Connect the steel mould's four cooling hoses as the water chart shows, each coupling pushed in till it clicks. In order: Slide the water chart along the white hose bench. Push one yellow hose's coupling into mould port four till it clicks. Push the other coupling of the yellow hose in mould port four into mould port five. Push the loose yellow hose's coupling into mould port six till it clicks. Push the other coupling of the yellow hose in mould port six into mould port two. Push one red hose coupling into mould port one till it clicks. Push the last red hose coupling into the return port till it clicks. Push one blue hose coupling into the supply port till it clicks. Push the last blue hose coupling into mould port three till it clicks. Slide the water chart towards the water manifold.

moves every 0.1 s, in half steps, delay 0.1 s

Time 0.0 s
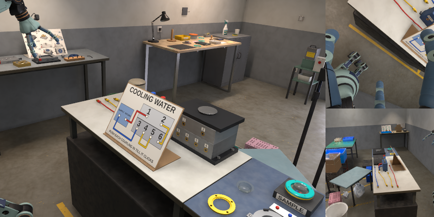C524 R352576597532590529577493436142t500418647i571541647m429541647e308552503

hold
R500496500
R500484500e498484499
R500468500e496468501
R502456501e497460501
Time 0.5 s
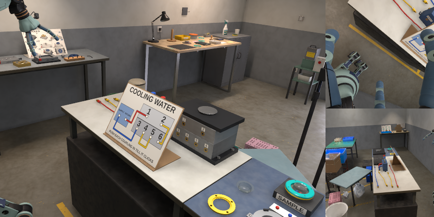C524 R352572597532590529577493436142t500418647i571541647m429541647e308549503

R502448501e498460506
R500450500e499460504
R500456500e497460501
R500462500e496460499
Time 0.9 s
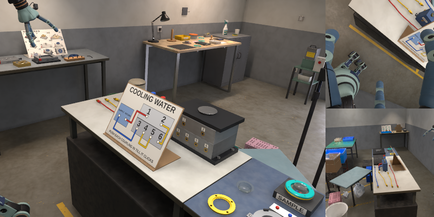C524 R352561597532590529577493436142t500418647i571541647m429541647e307540504

R500460500e496458499
R500458500501500498500e496456499
R502462501e494456498
R500462500e494454498
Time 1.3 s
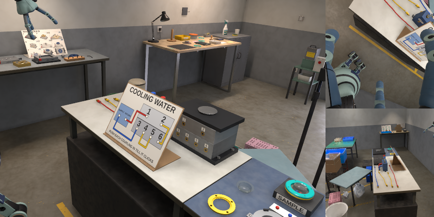C524 R352551597533590529577492436142t500418647i571541647m429541647e307530503

R500468500e492452497
R502484501499500502500e493462495
hold
R498502499
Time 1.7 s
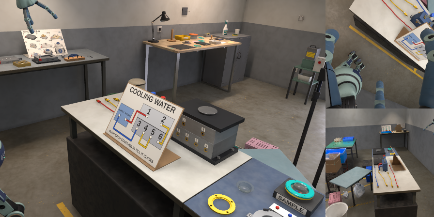C524 R353548597532590529577493436142t500418647i571541647m429541647e305523503

hold
R496496499
hold
hold
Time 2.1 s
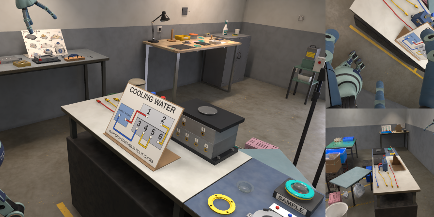C524 R352548597532590529577493436142t500418647i571541647m429541647e305523503

hold
hold
hold
hold
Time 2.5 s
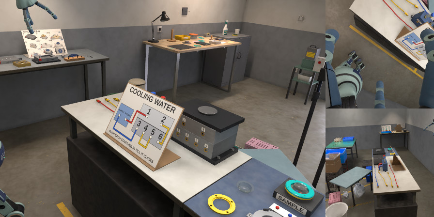C524 R352548597532590529577493436142t500418647i571541647m429541647e305523503

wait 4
B501499501
B507496506
B517490514
B528484523
B537479530
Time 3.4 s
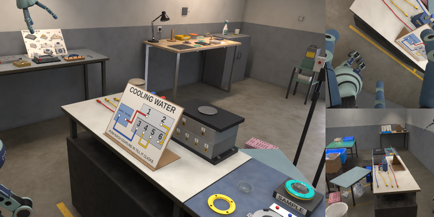C524 R354548597532590530579492439142t500418647i571541647m429541647e314523502

B544476536
B550473541
B554471544
B557469546
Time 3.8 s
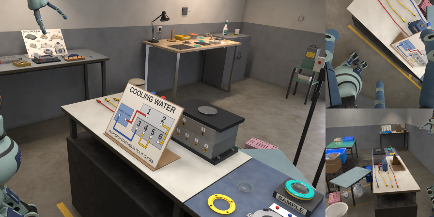C524 R368548599528590533585493448142t500418647i571541647m429541647e339523500

B557469547
B555470545
B552471543
B547474539
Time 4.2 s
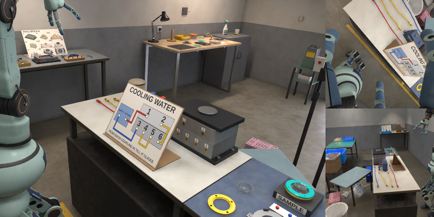C524 R386548605522590537592493462142t500418647i571541647m429541647e369523501

B540478534
B532482527
B523487519
B513493510
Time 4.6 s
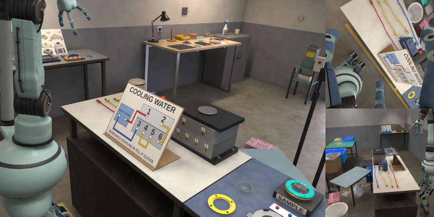C524 R396548609519590539595493470142t500418647i571541647m429541647e387523504

hold
hold
hold
hold
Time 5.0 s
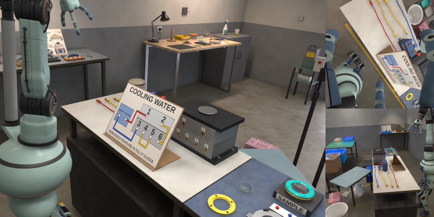C524 R395548609519590539595493471142t500418647i571541647m429541647e388523505

hold
hold
hold
R507504501499498499500t500503500i497498500m503498500
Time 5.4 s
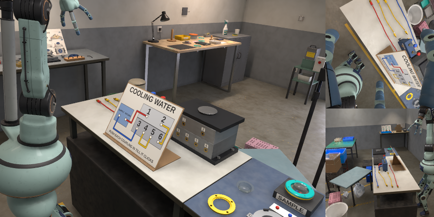C524 R396548609519590539595493471142t500418647i571541647m429541647e388523505

R517508502496498496500t500512500i490494500m510494500
R533516503493496493500i490494500m510494500
R545522504488494489500t500510499i491495499m509495499
R562528503485490487500t500506500i491495500m509495500
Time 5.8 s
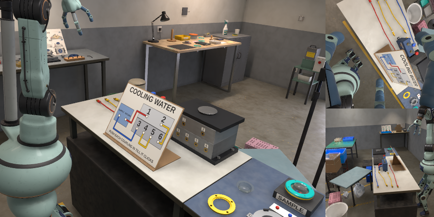C524 R401551610521591536596488474125t500430647i561535647m439535647e387523507

R577536502481488485500t500505500i490495500m510495500
R588542499478486485500t500505500i490494500m510494500
R596546496475484486500t500507500i490494500m510494500
R597548491475482488500t500508500i490494500m510494500
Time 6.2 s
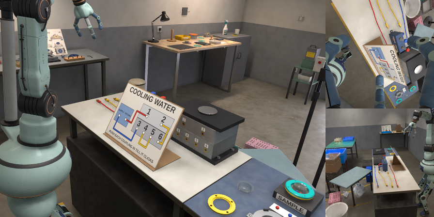C524 R418559609527593524596475486102t500437647i549528647m451528647e385522513

R597550486474480493500t500508500i490494499m510494499
R595550481474480496500t500508500i490494495m510494495
R594550480476478497500t500509500i490494491m510494491
R594552477479478500500t500509500i488493488m512493488
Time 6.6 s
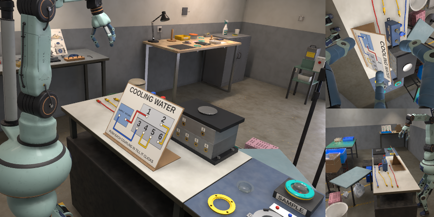C524 R440570606528595510595471507075t500447647i536521644m464521644e388523522

R594554474479478502500t500511496i490495491m510495491
R594554472482476505500t500512491i497498495m503498495
R592554470485476508500t500512488i498499498m502499498
R588556469486476509500t500511490i499499499m501499499
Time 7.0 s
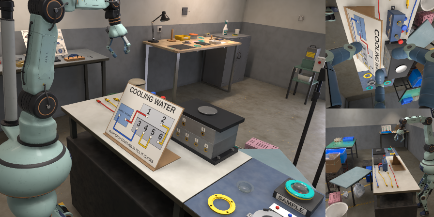C524 R460582600523597501593477528050t500462640i526515633m474515633e395525531

R585558466489474509500t500510497i492495496m508495496
R585560463493474510500t500497504i499499500m501500500
R585560461495476512500t500498500
R584560458496476510500t500500497
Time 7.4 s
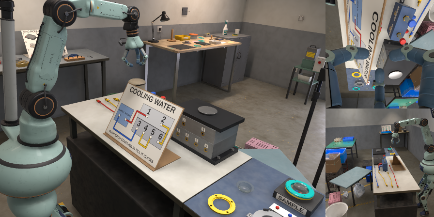C524 R479595592515599498588488547040t500468637i523513632m477513632e407530537

R582558458500476508500i500501500m499500500
R573554458503478508500t500507497i490495495m510494495
R563550460503480508500t500501499i501501500m499500500
R552542466503484506500
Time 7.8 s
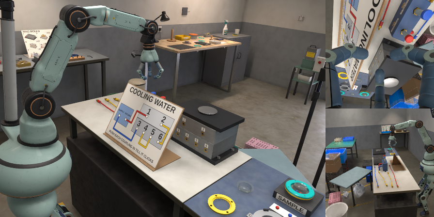C524 R496607583507600501579494561033t500473632i520512630m480512630e419535539

R541534473503488503500m495503502
R527522479503492500500
R516514488503494500500
R508506494
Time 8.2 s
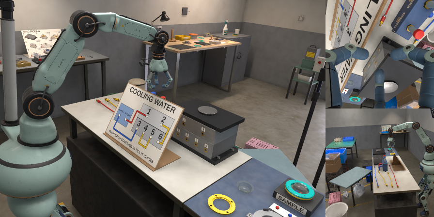C524 R504614577504600504573495568042t500471632i525515632m475514632e425538538

hold
hold
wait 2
E498502
E485519
